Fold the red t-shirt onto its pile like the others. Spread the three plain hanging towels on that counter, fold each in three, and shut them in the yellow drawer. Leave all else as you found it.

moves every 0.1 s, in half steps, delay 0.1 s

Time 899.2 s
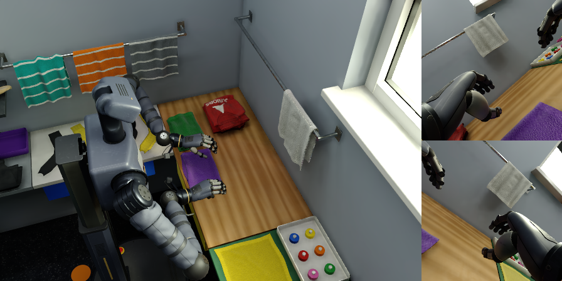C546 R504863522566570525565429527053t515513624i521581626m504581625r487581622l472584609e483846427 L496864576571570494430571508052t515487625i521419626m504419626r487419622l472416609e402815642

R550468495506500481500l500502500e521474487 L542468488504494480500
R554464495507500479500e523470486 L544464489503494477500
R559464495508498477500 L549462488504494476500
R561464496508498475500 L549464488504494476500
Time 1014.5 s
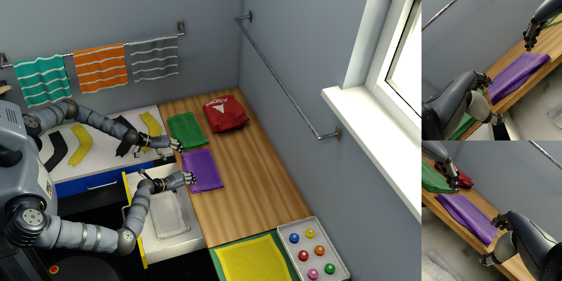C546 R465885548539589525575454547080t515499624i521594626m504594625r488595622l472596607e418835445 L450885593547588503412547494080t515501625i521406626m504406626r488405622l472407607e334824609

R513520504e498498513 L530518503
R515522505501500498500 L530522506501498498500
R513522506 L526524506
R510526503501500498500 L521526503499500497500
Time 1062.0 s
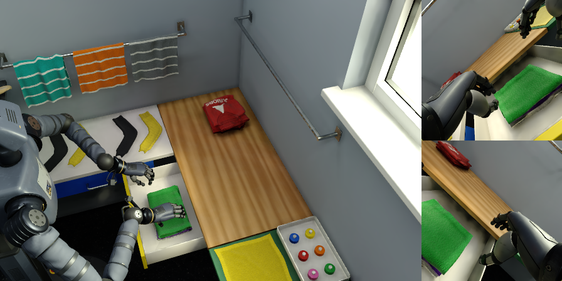C546 R454881499525595516581470551080t515499624i521594625m504594625r487595621l472596607e408839399 L421883548528596504405528487017t516467623i521436625m504433625r487431621l473429609e327839601

R499476448505500494500 L444500455501492494500e478530476
R498478445504500496500 L444506450502492492500e474536467
R498480445 L442514442503492490500e470542456
R500480446502500496500 L439526439504490488500e467546448
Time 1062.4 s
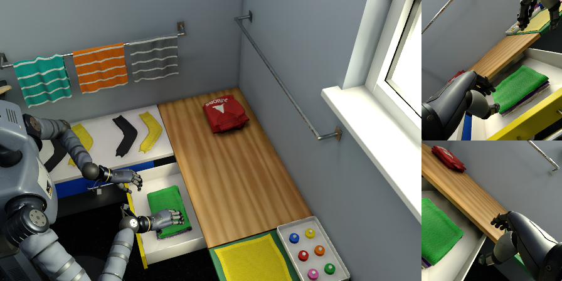C546 R454875488530594519579465550080t515499624i521594625m504594625r487595621l472596607e405833387 L409883537533594507407533482028t515475624i521432625m504431626r487431621l473429609e322846596

R500482446 L442536440504490488500e466546443
R498484445501500498500 L447542445504490488500e467542444
R499484448502500496500 L459544456504490488500
R498484450 L471544468504492488500
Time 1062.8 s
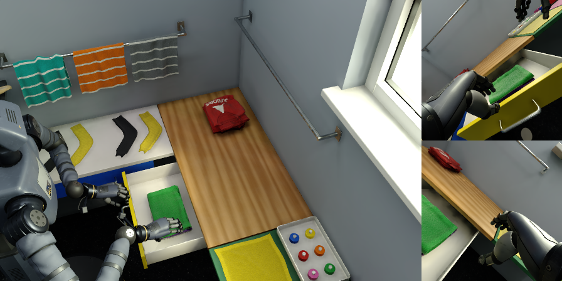C546 R453871476531593520578463550080t515499624i521594625m504594625r487595621l472596607e400825375 L396890524540591512412542476028t515475624i521432625m504431626r487431621l473429609e315855584

R498488450501500498500 L483544480504494488500
R499488453502500496500 L491544491504498488500
R499492457 L497544496504500488500
R499494462501500498500 L496544498504500488500
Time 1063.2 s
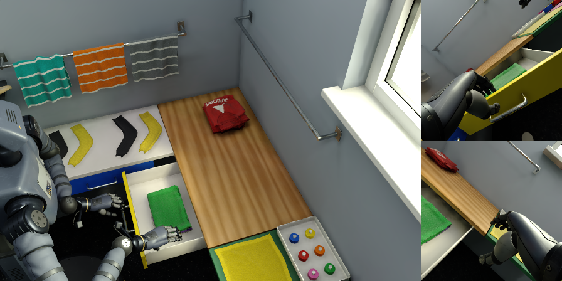C546 R453868465534592521577460549080t515499624i521594625m504594625r487595621l472596607e395817366 L392900519548586516418551473028t515475624i521432625m504431626r487431621l473429609e311860576

R501494462 L497542496503500490500e504506487
R499496466503500499500 L499540497503500490500e508506488
R499496470 L500538500504500493500
R499498475501500498500 L498532499503500495500
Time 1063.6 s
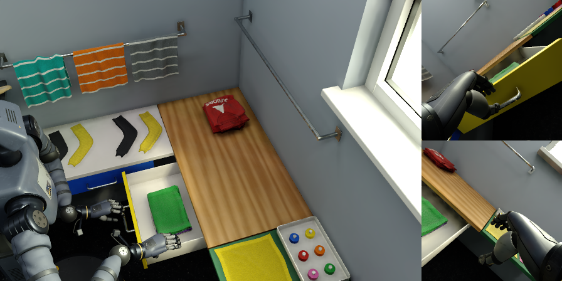C546 R453866457535591523577458549080t515499624i521594625m504594625r487595621l472596607e390810361 L392909519555581518423558474028t515475624i521432625m504431626r487431621l473429609e311861573

R498498486 L500518500
L499506502
R500500500
hold
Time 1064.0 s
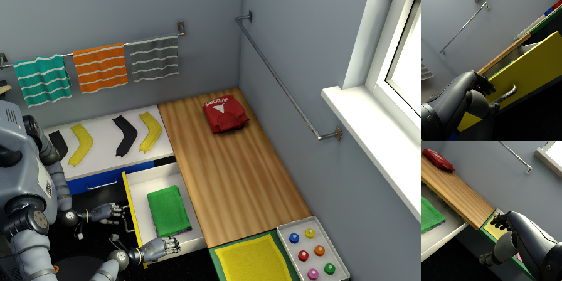C546 R453866453536590523576457549080t515499624i521594625m504594625r487595621l472596607e388807359 L392913519557580519424560475028t515475624i521432625m504431626r487431621l473429609e311862572

hold
L502504501501500498500
L505508503
L506510501
L506510501501500498500
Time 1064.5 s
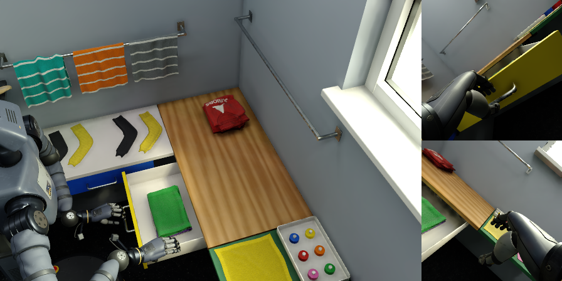C546 R453866453536590523576457549080t515499624i521594625m504594625r487595621l472596607e388807359 L392914519558579519425561475028t515475624i521432625m504431626r487431621l473429609e311862571

L505508503
L505508503499500497500
L505510503499500497500
L506510501501500498500
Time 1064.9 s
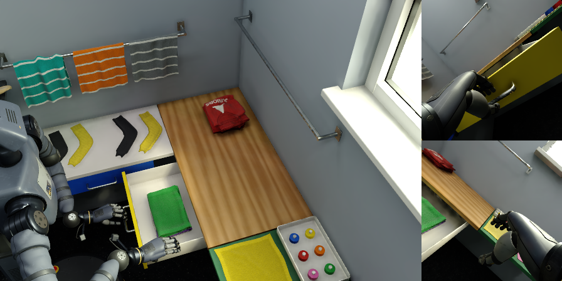C546 R453866453536590523576457549080t515499624i521594625m504594625r487595621l472596607e388807359 L394916520559578520426562475028t515475624i521432625m504431626r487431621l473429609e312862570

L506510501
L504510502501500498500
L504510502
L505508503501500498500
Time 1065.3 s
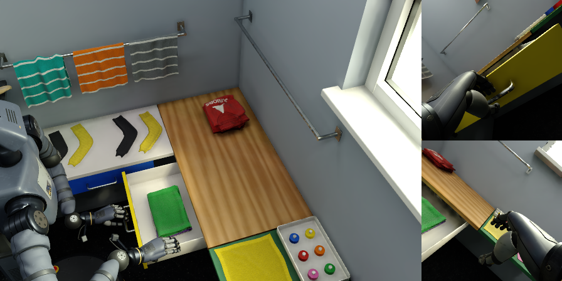C546 R453866453536590523576457549080t515499624i521594625m504594625r487595621l472596607e388807359 L395919520560578520426563476028t515475624i521432625m504431626r487431621l473429609e313863569

L505508503
L504508502
hold
hold
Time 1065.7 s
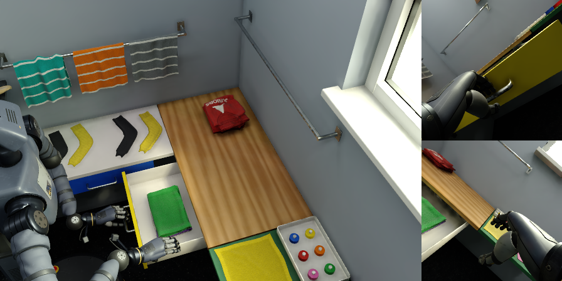C546 R453866453536590523576457549080t515499624i521594625m504594625r487595621l472596607e388807359 L396920521561577520427564476028t515475624i521432625m504431626r487431621l473429609e314863568

Lt500499500i500501500m500501500r500501500l500501500
Lt500495500i500505500m500506500r500505500l500505500
hold
Lt500495500i500505500m500506500r500505500l500505500
Lt500496500i500505500m500506500r500505500l500505500
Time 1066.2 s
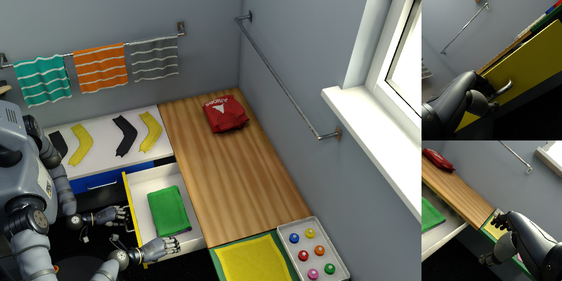C546 R453866453536590523576457549080t515499624i521594625m504594625r487595621l472596607e388807359 L396920521561577520427564476019t515470624i521437625m504437626r487436621l472433609e314863568

Lt500496500i500505500m500506500r500505500l500505500
Lt500496500i500506500m500501500r500505500l500505500
Lt500496500i500500499m500500499r500500499l500505500
Lt500496500i500499499r500499500l500505500
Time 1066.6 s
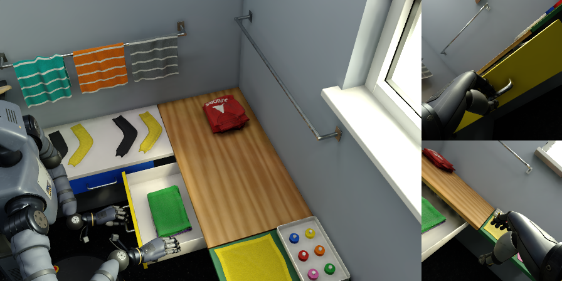C546 R453866453536590523576457549080t515499624i521594625m504594625r487595621l472596607e388807359 L396920521561577520427564476010t515466624i521441626m504440626r487440622l472440609e314863569

Lt500495500l500505500
Lt500495500l500505500
Lt501493498i500504499m500503499r500502499l500499500
Lt503479491i500512496m501508497r501505498
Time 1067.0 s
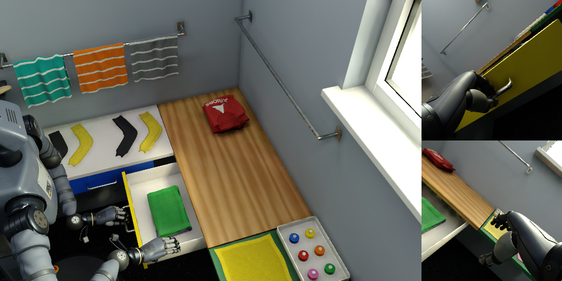C546 R453866453536590523576457549080t515499624i521594625m504594625r487595621l472596607e388807359 L396921521560577520427564476008t515462625i521439625m504439626r487438622l472446609e314863569

L500500500499500497500t505466481i499520492m501512495r501506498
Lt505464479i499521491m501512494l501500500
Lm500512494l501502499
Li498520491r500506498
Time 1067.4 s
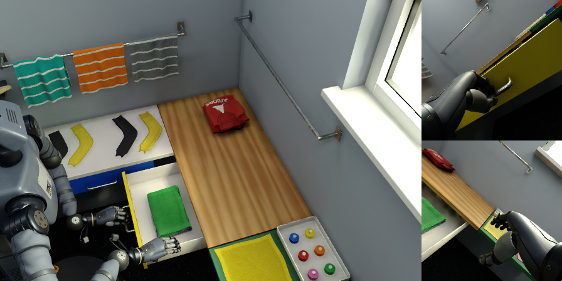C546 R453866453536591523576458549080t515499624i521594625m504594625r487595621l472596607e388807359 L396921521561577520427564476003t516459623i523441625m504441625r488439621l473443609e314863568

hold
hold
L498494499
L506494501
L513494504
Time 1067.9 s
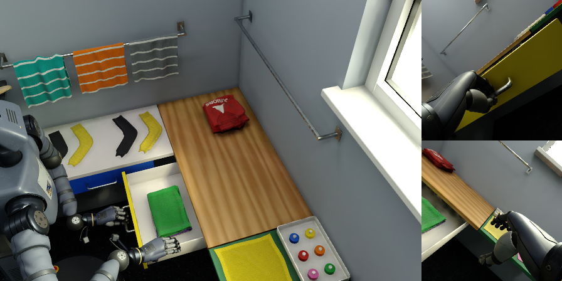C546 R453866453536591523576457549080t515499624i521594625m504594625r487595621l472596607e388807359 L396921521561577520427564476002t515459623i520441625m503441625r487439621l472443609e314863568

L522494506
L527494509
L529494510
L529494510
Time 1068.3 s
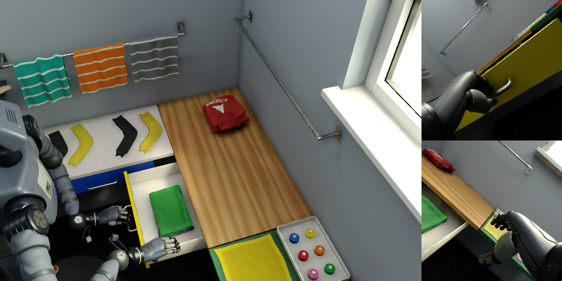C546 R453866453536590523576457549080t515499624i521594625m504594625r487595621l472596607e388807359 L400921522561577520427564476002t515460623i520443624m503442624r487440621l472444609e316863568

L530494511e521498503
L532494511e522498504
L534494512i500517492m501509496r501505498e521498502
L535494511
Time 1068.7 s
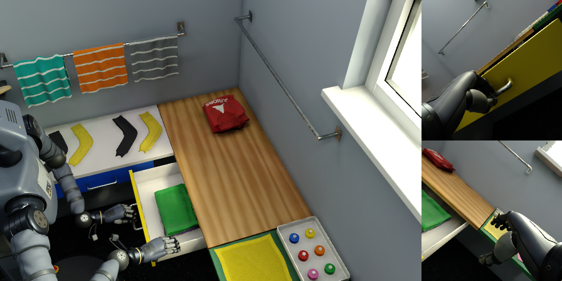C546 R453866453536590523576457549080t515499624i521594625m504594625r487595621l472596607e388807359 L406921524561577520427564476002t515460623i520443624m503443624r487441621l472444608e320863569

L537494511
L537494511l499500500
L539494512
L539494512
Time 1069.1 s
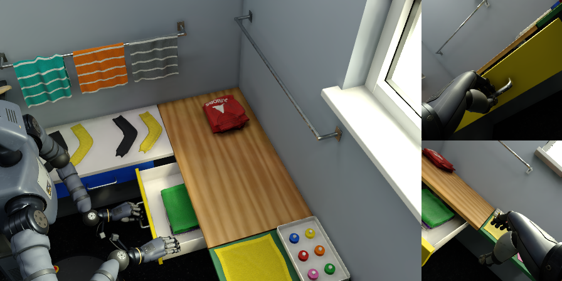C546 R453866453536590523576457549080t515499624i521594625m504594625r487595621l472596607e388807359 L414921526561576520427564476002t515460624i522443624m503443624r488441621l473444608e324863569

L539494512
L539494512
L539494512
L539494512l501501500
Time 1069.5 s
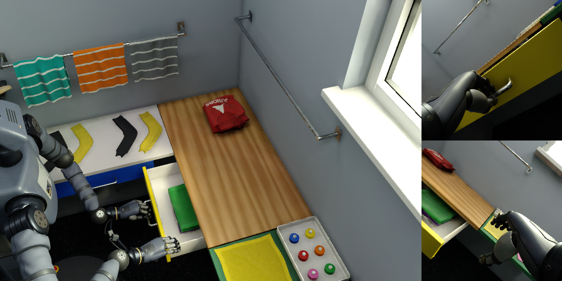C546 R453866453536591523576457549080t515499624i521594625m504594625r487595621l472596607e388807359 L423921529561576520427564476002t515460624i522443624m503443624r488441621l472444608e329863568

L539494512e529494501
L539494512
L537494511
L535494511
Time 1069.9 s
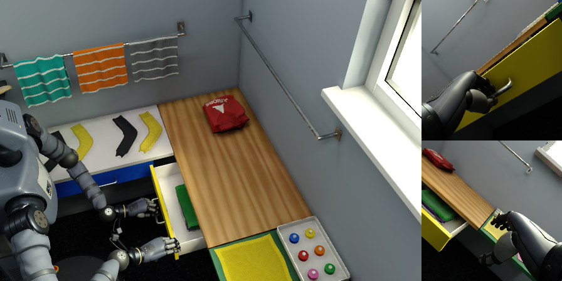C546 R453866453536591523576457549080t515499624i521594625m504594625r487595621l472596607e388807359 L431921532561576520427565476002t515460624i522443624m503443624r488441621l473444609e335862568

L532494511
L532494511
L532494511
L530494511
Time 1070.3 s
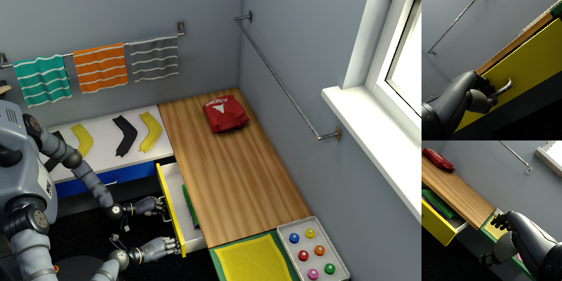C546 R453866453536591523576457549080t515499624i521594625m504594625r487595621l472596607e388807359 L439921535561576520427564476002t515460624i522443624m503443624r488441621l473445609e339861567

L527494509
L525494508
L523494507
L522494506
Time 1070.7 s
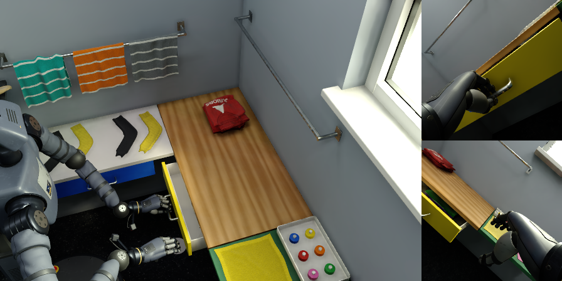C546 R453866453536591523576458549080t515499624i521594625m504594625r487595621l472596607e388807359 L446921537561576520427564476002t515460624i522443624m503443624r488441621l473445609e343860565

L519494507
L515494505
L510494503
hold
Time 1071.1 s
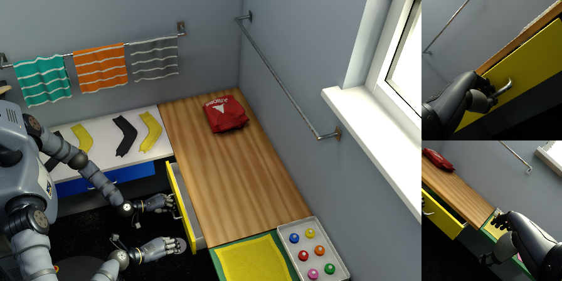C546 R453866453536591523576458549080t515499624i521594625m504594625r487595621l472596607e388807359 L450921538561576520427564476002t515460624i522443624m503443624r488441621l473445609e346859564

hold
hold
L500494500
L504494502
L509494504
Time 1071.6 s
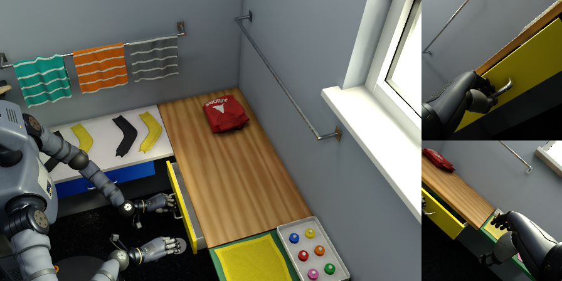C546 R453866453536591523576458549080t515499624i521594625m504594625r487595621l472596607e388807359 L451921539561576520427564476002t515460624i522443624m503443624r488441621l473445609e347859564

L512494504500498500500
L510494503
L509494504
L509494504
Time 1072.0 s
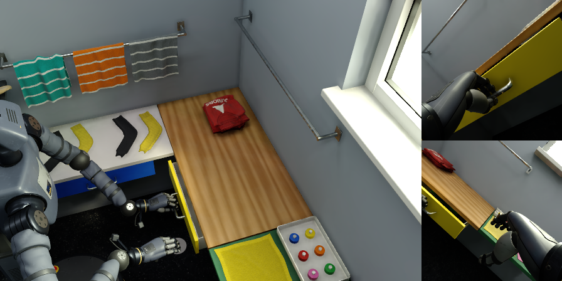C546 R453866453536591523576458549080t515499624i521594625m504594625r487595621l472596607e388807359 L453921539561577521427564476002t515460624i522444624m503443624r488441621l473445609e348859563

L509494504e512494504
L509494504
L511494505
L511494505
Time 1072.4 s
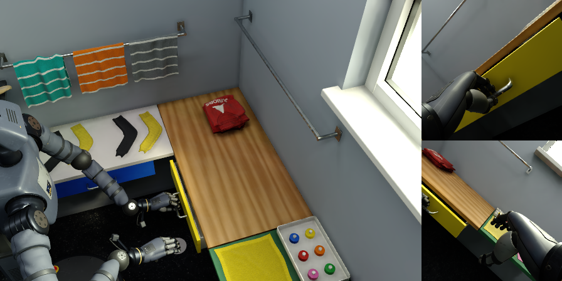C546 R453866453536591523576458549080t515499624i521594625m504594625r487595621l472596607e388807359 L455921540561577521427564476002t516460624i522444624m503443624r488441621l473445609e351858563

L509494504
L509494504
L509494504
L509494504
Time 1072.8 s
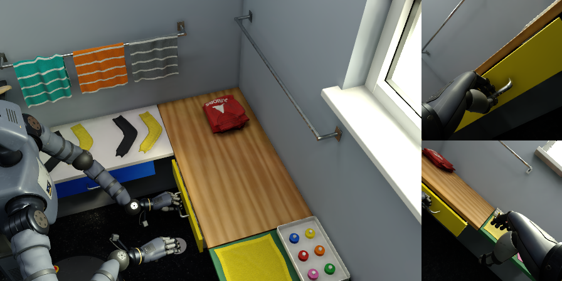C546 R453866453536591523576458549080t515499624i521594625m504594625r487595621l472596607e388807359 L458921541561577521427564476002t516460624i522444624m503443624r488441621l473445609e352857562

L509494504
L509494504
L507494504
L496498498i497519492l501502500
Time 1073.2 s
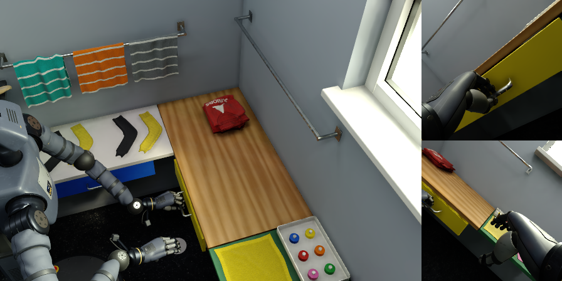C546 R453866453536591523576458549080t515499624i521594625m504594625r487595621l472596607e388807359 L461921542561577521427564476002t516460624i522443624m503442625r488440621l473444609e355857560

L487496496t505464480i497519492m501510495r500504499l500501500
hold
hold
hold
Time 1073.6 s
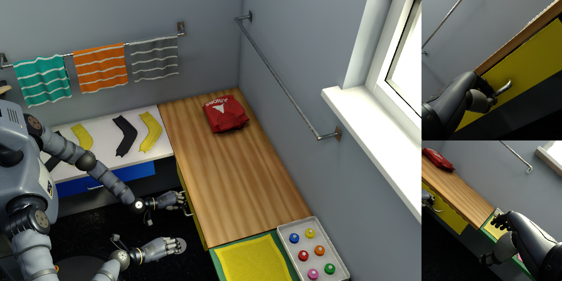C546 R453866453536591523576458549080t515499624i521594625m504594625r487595621l472596607e388807359 L463921542561576521427564476003t515459623i518442625m503441625r487439622l472443609e356856560

hold
L484494497
L486494497
L487494498
L489492499
hold
L491492500498498499500
L493492501
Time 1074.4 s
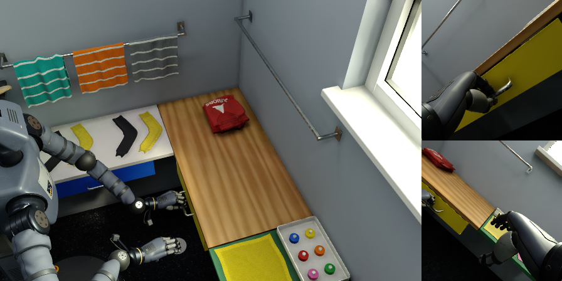C546 R453866453536591523576458549080t515499624i521594625m504594625r487595621l472596607e388807359 L463921542561577521427564476003t515459624i518442625m503441625r487439622l472444609e356856560

L495492502
hold
L495492502
hold
hold
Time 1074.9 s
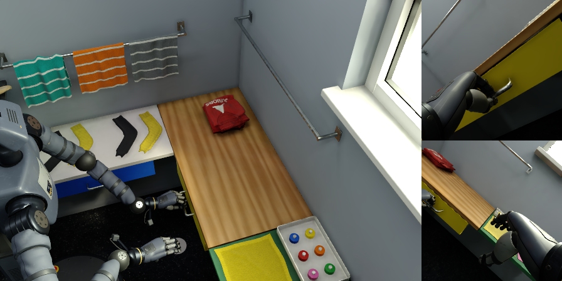C546 R453866453536591523576458549080t515499624i521594625m504594625r487595621l472596607e388807359 L463921542561577520427564476002t515460624i518443625m503442625r487440622l472444609e356856559

hold
L496494503
L498494504498500499500
L498492504
L500492504t506463479i502518492m501509496r501505498
L503494504
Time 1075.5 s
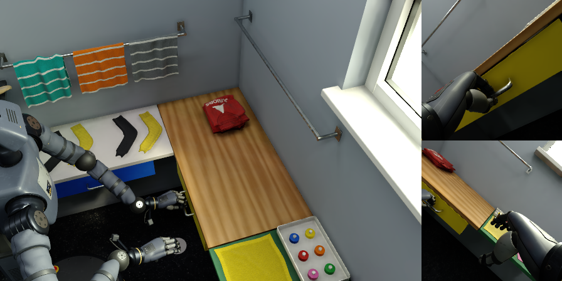C546 R453866453536591523576458549080t515499624i521594625m504594625r487595621l472596607e388807359 L463921542561577520427564476002t515460624i518443625m503442625r487440622l472444609e356856560

L503494504
Li497516492r500503499
hold
hold
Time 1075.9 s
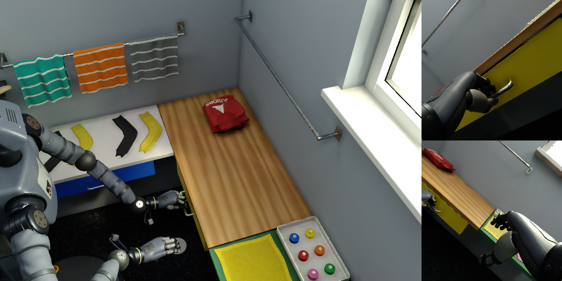C546 R453866453536591523576457549080t515499624i521594625m504594625r487595621l472596607e388807359 L463921543561577520427564476001t517460624i523444624m504443625r488441621l473444609e357856559

hold
L500498500500500500500
hold
L500498500
hold
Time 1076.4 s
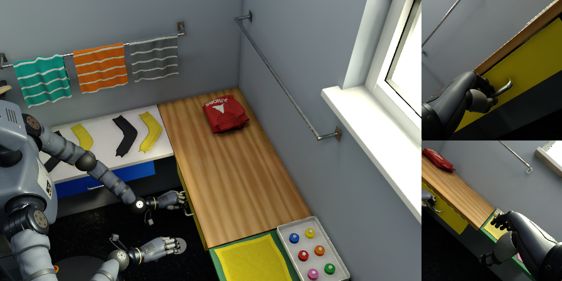C546 R453866453536590523576457549080t515499624i521594625m504594625r487595621l472596607e388807359 L463921543561577520427564476001t516460624i521444624m504443625r487441621l473444609e357856559

L500500500500500500500
hold
Lt505463478l501502500
hold
Lt504468483i499514494m501506497
L500496500t501486495i500506498m500503499r500501500l500501500
L501492503496498498500t500501500i501500500m500499500r500499500l500499500
L499490502t500501500i501498500m500498500r500498500l500498500
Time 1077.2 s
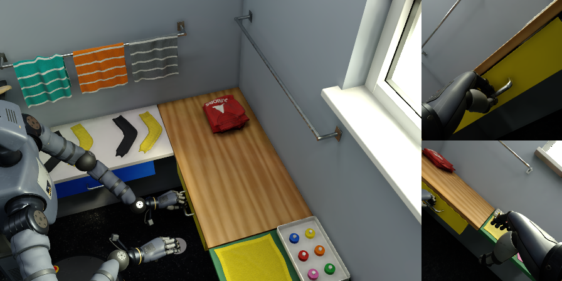C546 R453866453536590523576457549080t515499624i521594625m504594625r487595621l472596607e388807359 L463921543561577521427564477002t516460624i520443624m504443625r487441621l473445609e357856559

L496492500t500501499i500496500m500497500r500496500l500496500
L492494498t500499498i500495500m500495500r500495500l500495500
L488492496t500507498i500490500m500491500r500491500l499488500
L482486496t500507499i500492501r500494500l500490500
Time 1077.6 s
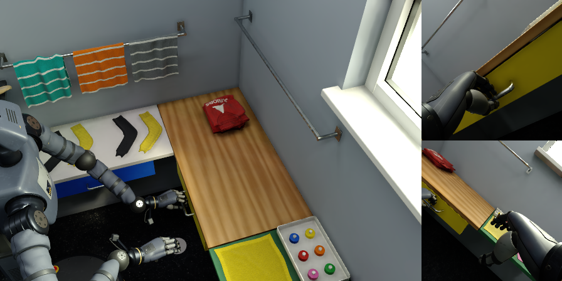C546 R453866453536591523576457549080t515499624i521594625m504594625r487595621l472596607e388807359 L463919543561576520428565475013t516468625i521440624m504440625r487437621l473441609e356856560

L476480495t500507500i500496501r500498500l500492500
L473474491501502503500t500503501i500499501
L473470491500502504500t500500501
L470470492497500505500
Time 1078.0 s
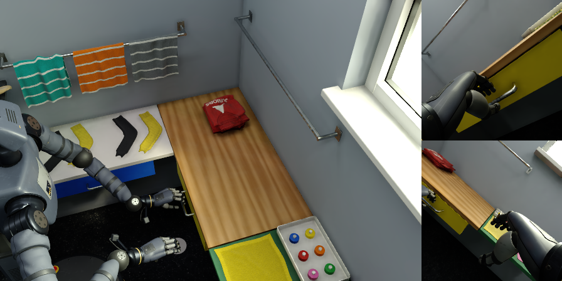C546 R453866453536590523576457549080t515499624i521594625m504594625r487595621l472596607e388807359 L459914541561577520427564476028t515475624i521433625m504432625r487432621l472430609e351857565

L471472490
L481482493499500502500
hold
Lr500499500
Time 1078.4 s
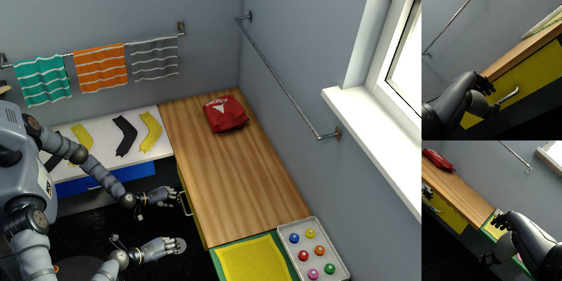C546 R453866453536590523576457549080t515499624i521594625m504594625r487595621l472596607e388807359 L453909539559579519425562475027t515475625i521432626m504432625r487432621l472430609e346857570

hold
Rt500498500i500502500m500503500r500502500l500502499 L500498500t500502500i500498500m500498501r500498500l500498500
Rt500490499i500510499m500511500r500510500l500508496 L493488501t500510500i500490500m500489501r500490500l500490500
Rt500489499i500511499m500511500r500508500l500508496 L484476501499502502500t500518500i500482500m500483501r500483500l500482500
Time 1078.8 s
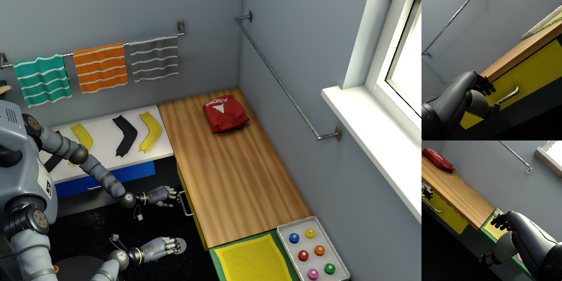C546 R453866453536590523576457549082t515498624i521595625m504595625r487595621l472596606e388807359 L453909539559579519425562475028t515475625i521432626m504432625r487431621l472429609e346857570

R498500499r500507500 L476466504500504504500t500524500i500476500m500478500r501482501l500478497e484488537
Rm500503500r500504500l500502499 L471460506499506506500t500526499i500478500m500475499r500476501l500480494
R496498500 L469456509499506506500t500520498i500481498m500479499r500481500l501489495
L465452512499506506500i500489498l500492496
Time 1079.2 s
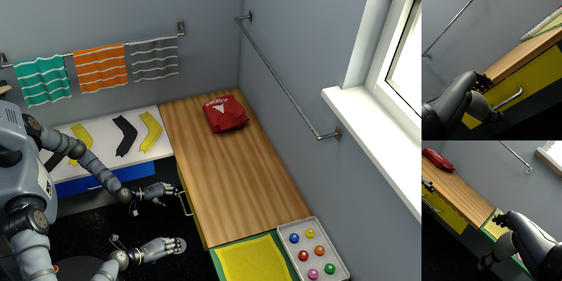C546 R453866453536590523576457549096t515488623i521606624m504606625r487606621l472604602e388807359 L448902540557580517423559477080t515501625i521405626m504406626r488408623l472404607e342855577

R498500499 L462448515497508505500r500493499l499494497
R498500499 L458446517496508507500
R496500498 L457446524498508508500l500498499e474462557
L458446526498508508500e476456557
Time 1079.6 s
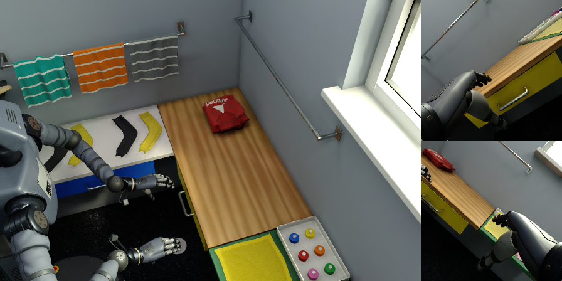C546 R452866453536590523576457549096t515488623i521606624m504606625r487607621l472604602e388806359 L439891543554583513419555480096t515512623i521394624m504394625r487393622l472396603e336850588

R497500501 L456446530498506508500e473452556
R496500500 L455448533498506508500
R496500498 L457452537498508508500
L460456540498508508500
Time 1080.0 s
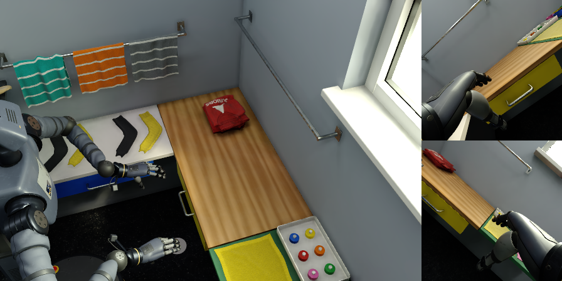C546 R451866453536590523576457549096t515488623i521606624m504606625r487607621l472604602e388806359 L429879549549587509415550484096t515512623i521394624m504394625r487393622l472396602e329840600

R498500499 L462458541498506508500
L465464539499506506500
R498500499 L470468534499504506500
R498500499 L476474531499504506500
